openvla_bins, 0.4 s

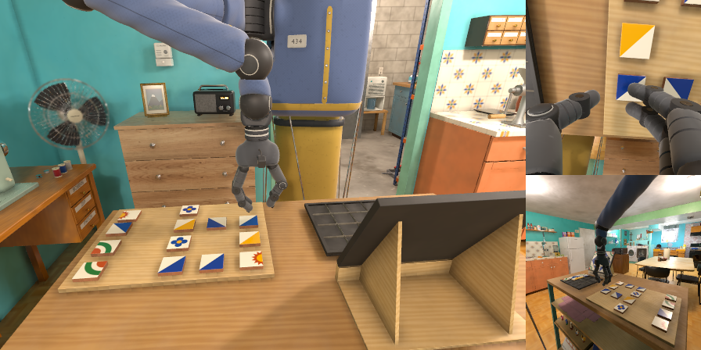R -10 72 770, 3 92 38, -100 6 -7, 38, tips 0 -31 176, 15 29 178, -15 29 178. Camera 1296, -2 -92 -39

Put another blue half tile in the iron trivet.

60 135 126 128 128 128 63 128 128 128 128 128 128 128 128 128
